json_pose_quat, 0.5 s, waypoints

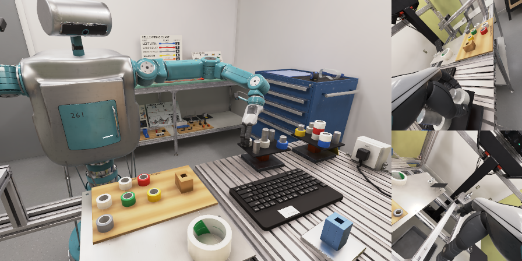R 517 -203 339, 0 0 -100, 100 0 0, 96, tips 15 -12 123, 21 106 124, 4 106 125. L 443 530 91, 0 0 -100, -70 71 0, 34, tips 15 -22 124, 24 -71 125, 7 -72 125. Camera 1064 21 453, -84 39 -38, 43 90 0
{"right": {"position": [0.517, -0.203, 0.339], "rotation": [0.000, -0.707, -0.707, 0.000], "gripper": 0.096, "thumb": [0.015, -0.012, 0.123], "index": [0.021, 0.106, 0.124], "middle": [0.004, 0.106, 0.125]}, "left": {"position": [0.443, 0.530, 0.091], "rotation": [0.000, 0.378, -0.926, 0.001], "gripper": 0.034, "thumb": [0.015, -0.022, 0.124], "index": [0.024, -0.071, 0.125], "middle": [0.007, -0.072, 0.125]}}

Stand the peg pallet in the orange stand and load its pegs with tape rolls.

{"right": {"position": [0.518, -0.203, 0.339]}, "left": {"position": [0.442, 0.530, 0.090], "rotation": [0.000, 0.378, -0.926, 0.000], "gripper": 0.046, "thumb": [0.015, -0.016, 0.124], "index": [0.024, -0.077, 0.125], "middle": [0.007, -0.078, 0.125]}}
